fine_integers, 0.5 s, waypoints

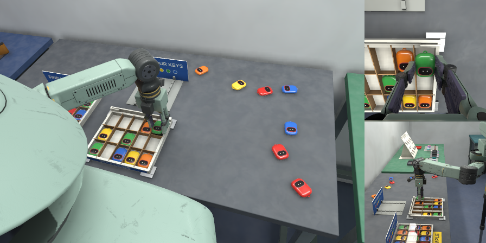R 639 114 45, 0 0 -100, -1 -100 0, 39. Base. Camera 117 -201 736, 60 26 -75, 30 -95 -9
63944,11411,4502,31383,-111,-35,3903,0,0,0

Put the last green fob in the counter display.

63936,11453,3867,31407,-111,7,3332,-3,8,0
